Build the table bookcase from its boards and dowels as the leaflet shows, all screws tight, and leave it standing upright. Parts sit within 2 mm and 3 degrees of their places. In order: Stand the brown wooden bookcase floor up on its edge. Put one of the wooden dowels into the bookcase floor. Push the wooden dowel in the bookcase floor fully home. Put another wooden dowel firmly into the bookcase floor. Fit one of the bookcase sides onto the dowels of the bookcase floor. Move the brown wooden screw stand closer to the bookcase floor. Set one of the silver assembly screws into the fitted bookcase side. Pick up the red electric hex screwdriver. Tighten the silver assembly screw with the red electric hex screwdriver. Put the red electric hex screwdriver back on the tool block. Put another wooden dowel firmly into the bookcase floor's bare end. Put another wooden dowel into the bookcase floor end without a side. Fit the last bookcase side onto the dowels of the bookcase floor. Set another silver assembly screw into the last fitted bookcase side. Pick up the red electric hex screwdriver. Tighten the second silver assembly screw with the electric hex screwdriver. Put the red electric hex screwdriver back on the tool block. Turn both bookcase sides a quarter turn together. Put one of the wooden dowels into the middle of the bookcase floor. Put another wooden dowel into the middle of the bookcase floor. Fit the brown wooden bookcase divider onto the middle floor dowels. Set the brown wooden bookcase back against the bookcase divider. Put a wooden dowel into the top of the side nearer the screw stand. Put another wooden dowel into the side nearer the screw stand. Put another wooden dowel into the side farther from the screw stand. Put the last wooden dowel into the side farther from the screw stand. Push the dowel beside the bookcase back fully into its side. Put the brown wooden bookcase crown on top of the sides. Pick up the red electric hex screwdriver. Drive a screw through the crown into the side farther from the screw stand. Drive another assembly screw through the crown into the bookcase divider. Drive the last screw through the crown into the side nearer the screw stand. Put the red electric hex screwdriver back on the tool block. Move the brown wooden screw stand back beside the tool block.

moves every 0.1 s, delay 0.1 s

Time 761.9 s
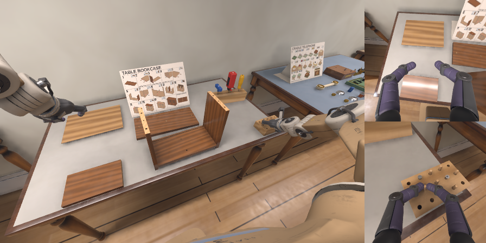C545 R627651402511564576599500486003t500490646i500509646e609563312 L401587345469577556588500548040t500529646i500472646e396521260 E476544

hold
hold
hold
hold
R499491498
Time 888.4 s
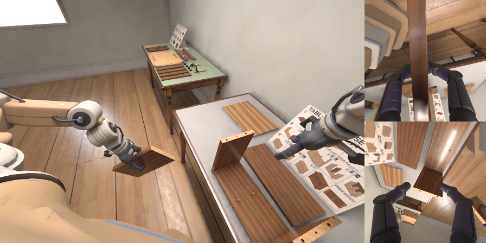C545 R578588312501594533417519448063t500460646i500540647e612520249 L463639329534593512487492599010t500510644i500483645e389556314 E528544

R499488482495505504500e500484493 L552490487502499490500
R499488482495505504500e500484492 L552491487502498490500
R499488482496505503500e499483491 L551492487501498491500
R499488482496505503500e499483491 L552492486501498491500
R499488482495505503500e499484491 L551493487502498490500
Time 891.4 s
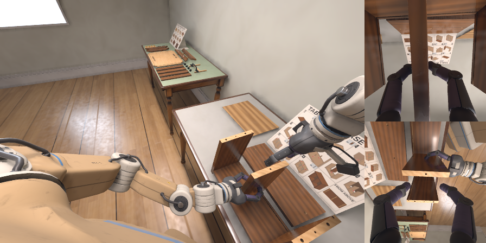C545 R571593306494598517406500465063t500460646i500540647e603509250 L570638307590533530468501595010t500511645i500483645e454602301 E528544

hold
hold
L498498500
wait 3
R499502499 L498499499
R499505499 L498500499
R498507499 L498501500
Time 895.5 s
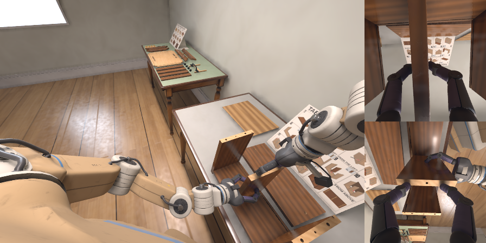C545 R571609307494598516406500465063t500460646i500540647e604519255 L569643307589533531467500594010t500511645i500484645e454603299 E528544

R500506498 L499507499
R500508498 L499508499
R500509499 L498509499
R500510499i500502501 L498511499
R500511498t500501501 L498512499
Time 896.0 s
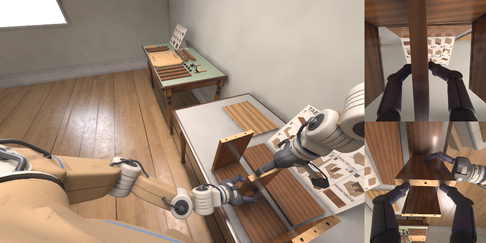C544 R571611308494598517406500465063t500459646i500539646e605521256 L569645308589532532467500594010t500511645i500484645e455604298 E528544

R500511498 L498512499
R500512498i500503502 L498513499t500464473i500550460
R500513498 L498514499
Ri500504502
R501513498t500502501 L498514498
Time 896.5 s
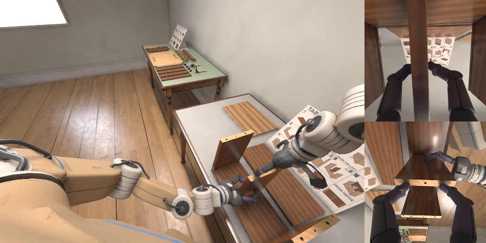C544 R571612308494598517406500465063t500458646i500538646e605522257 L570646309590531532467501594010t500510644i500483645e457604298 E528544

Ri500505502 L498514498
R501513498 L498515498
R500514498t500502500i500505502
Rt500502500i500506502 L498514498
Ri500506503 L498514498
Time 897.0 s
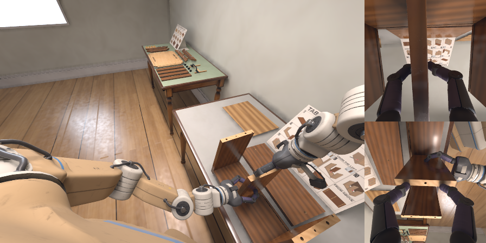C544 R571613309494598517406501465064t500459646i500539645e605522257 L570647309590531532467501594010t500510644i500483645e457604297 E528544

R501514498t500503501
Ri500507503 L498515498
R500515498
Ri500507503 L498514498
R500514498 L498514498
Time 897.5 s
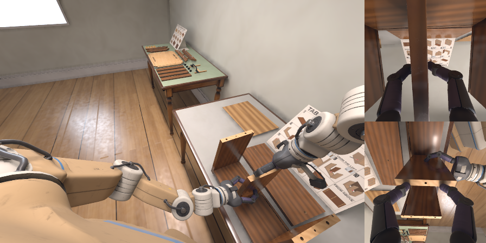C544 R571613309494598517406500465063t500459646i500539646e605522257 L570648309590531532467501594010t500510644i500483645e457604297 E528544

hold
Ri500508503 L498515498
R500515498 L498514498
Rt500503500 L498515498
Ri500509502
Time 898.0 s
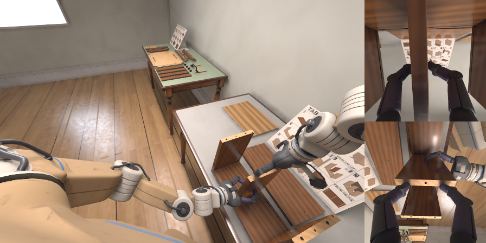C544 R571613309494598517406500465063t500459646i500539646e606522257 L570649309590531532467501594010t500510644i500483645e457605296 E528544

L498515498
hold
L498514498
hold
Ri500509503
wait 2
Rt500502501i500510502 L498514498t500480490i500531485
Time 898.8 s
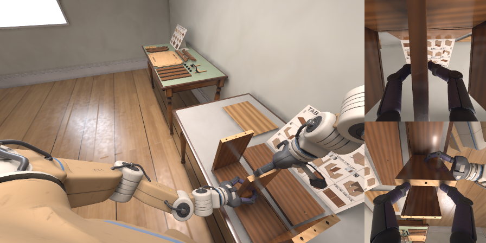C544 R571613309493598517406500465063t500460646i500539647e606522257 L570650309590531532467501594010t500510644i500483645e458605296 E528544

Lt500501500i500501500
Lt500502500i500498500
L499506499t500503500i500496500
Lt500512500i500490500
Rt500500501 Lt500516501i500488501
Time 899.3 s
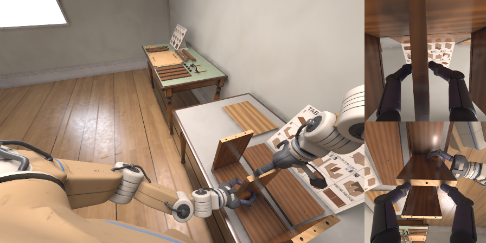C544 R571613308494598517406500465063t500461646i500541647e605522256 L569653308589533531467500594021t500516645i500478646e457605295 E528544

Li500494501
Rt500499501i500508502 Lt500506501
R498514497 L497499499
R498512497t500498501 L494498498
R498509497 L489496496
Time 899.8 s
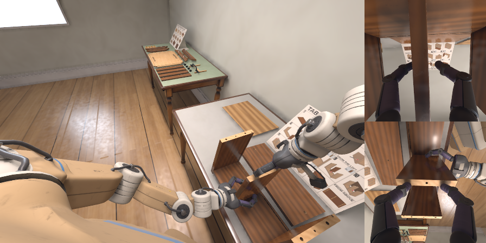C544 R571613308494598517406500465063t500461646i500541647e605522256 L568653307589533531467500594040t500529646i500472647e456605295 E528544

R499506498i500508502 L484495494
R499501498t500498501i500508502 L479494492
R498496497t500497500 L476493490
R498490498i500506501 L471491489
R498484498t500509498i500487498 L466490487
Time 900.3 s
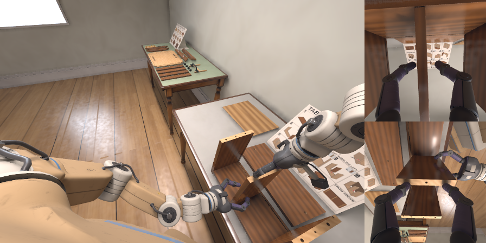C545 R571611307494598516406500465072t500459647i500548649e604521255 L556650303589534531467500594040t500529646i500472647e444606296 E528544

R498483498t500526494i500461490 L467491487
R499486499t500539486i500442475 L474493489
R501492499499500500500t500490501i500507500 L485495494
L494498497
R500499499
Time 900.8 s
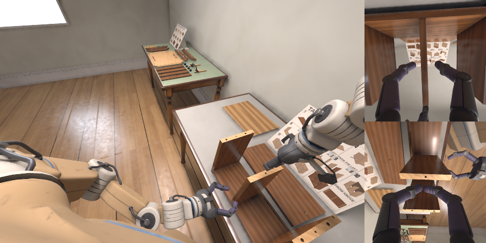C545 R571605307494599516406500465038t500469645i500524645e604517254 L545647299589534531467500594040t500529646i500472647e434606297 E528544

hold
hold
hold
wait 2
L501499499
hold
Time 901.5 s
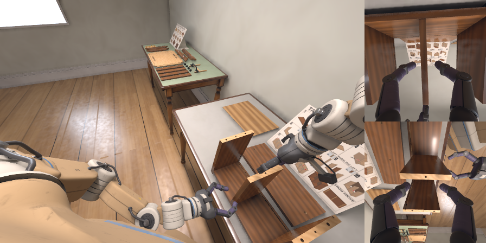C545 R571605307494599516406500465064t500459646i500539647e604517254 L545647298589533531467500594040t500529646i500472647e434606296 E528544

hold
hold
R499498499 L497495497501501501500
R500497499 L495489495502502501500
R500497499 L493483493503502502500
R499496499 L492477491505503503500
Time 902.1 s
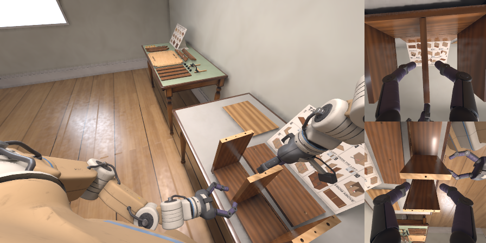C545 R571605307494599516406500465064t500459646i500539647e604517254 L544644297589534530469498595040t500529646i500472647e432605298 E528544

R499495498 L489471491507504505500e493493512
R500495498 L487465491508505505500e492491514
R500494499 L484460497510507507500
R500493499 L483458504512508508500
R499493499 L484460515513509509500
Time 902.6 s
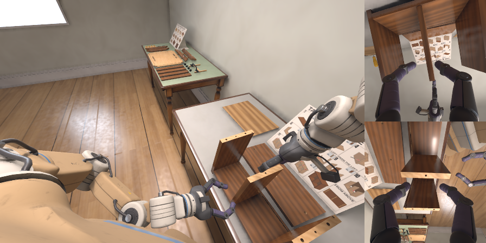C545 R571602307494599516406500465064t500459646i500539647e604516254 L537627295588539527479481596040t500529646i500472647e427599306 E528544

R499493498 L486466524513509509500
R500493499 L489472532514509509500
R500493499 L491477540514509509500
R500493499 L493485546513509509500e493429542
R500493498 L495491551512508510500e495435531
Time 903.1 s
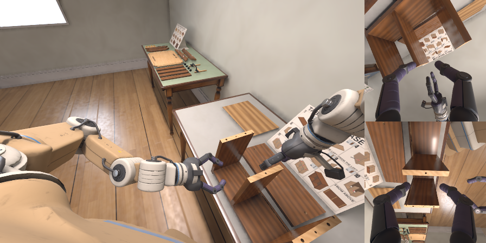C545 R571599307494599516406500465064t500459646i500539647e604514253 L531612311585547524499455589040t500529646i500472647e421573327 E528544

R500493498 L498496554512508510500
R500493498 L500500554511508510500
R500493498 L503504552510507509500
R500493498 L506506552511507509500
R500493498 L508509550511507509500
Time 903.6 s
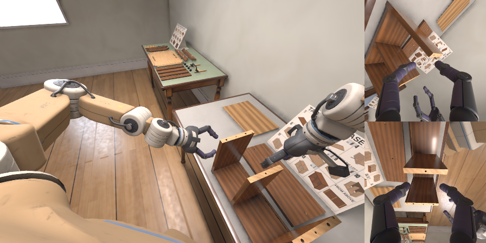C545 R571596307494599516406500465064t500459646i500539647e604512252 L531613340580555523520439577040t500529646i500472647e422557333 E528544

R500493498 L510511547510507508500e524491507
R500493498 L512512545510506507500
R501494498 L512512539510505507500
R501495498 L510510529508504505500
R500496498 L508507520505503504500
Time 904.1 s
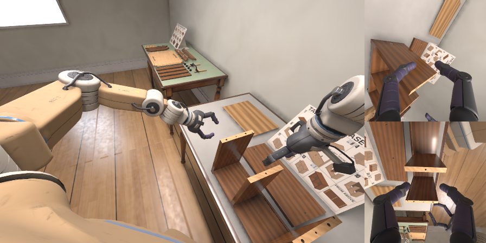C545 R571593307494599516406500465064t500459646i500539647e603510251 L537620364575562524537431562040t500529646i500472647e434554335 E528544

L504504509503501502500
L501500501
hold
hold
hold
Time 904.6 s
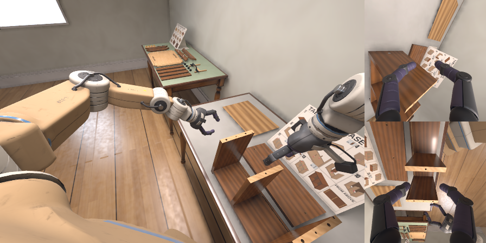C545 R571593307494599516406500465064t500459646i500539647e603510251 L538621368574562525540429559040t500529646i500472647e436555335 E528544

hold
R501499498
hold
R501499497
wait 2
R500499499
B501501499
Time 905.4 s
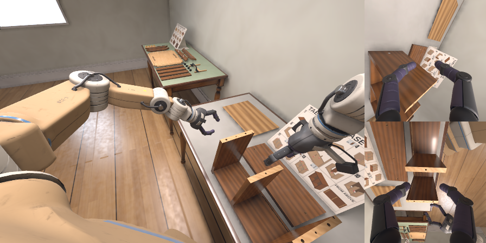C545 R571593307494599516406500465064t500459646i500539647e604510251 L538621368574562525540429559040t500529646i500472647e436555335 E528544

B504505496
B508511491
B513516486
B518522481
B522527477
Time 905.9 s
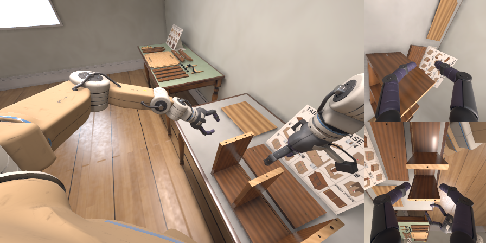C544 R571593307494599516406500465064t500459646i500539647e603511252 L538622368574562525540429559040t500529646i500472647e436555336 E528544

B527532472
B530536468
B533539465
B536543462
B540547458
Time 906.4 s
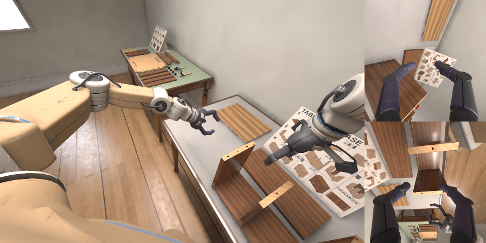C545 R571593307494599516406500465064t500459646i500539647e603510251 L538621368574562525540429558040t500529646i500472647e436555336 E528544

B542549456
B543550455
B545553454
B544552455
B545552453
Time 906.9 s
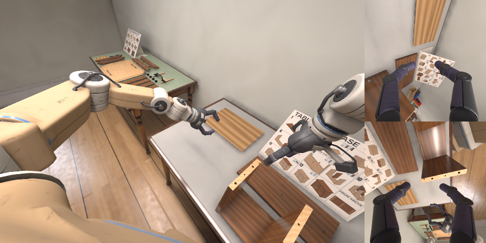C545 R571593307494599516406500465064t500459646i500539647e604510251 L538622368574562525540429559040t500529646i500472647e437555335 E528544

B544551454
B544551454
B542550456
B539546459
B537544461
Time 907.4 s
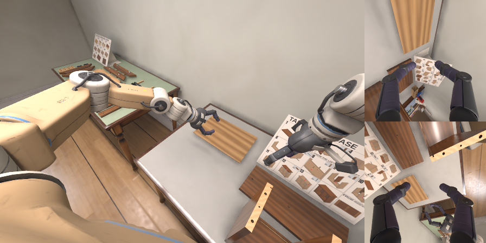C545 R571593307494599516406500465064t500459646i500539647e604510250 L538622368574562525540429559040t500529646i500472647e437555335 E528544

B534540465
B531538467
B527532472
B523527476
B519523480
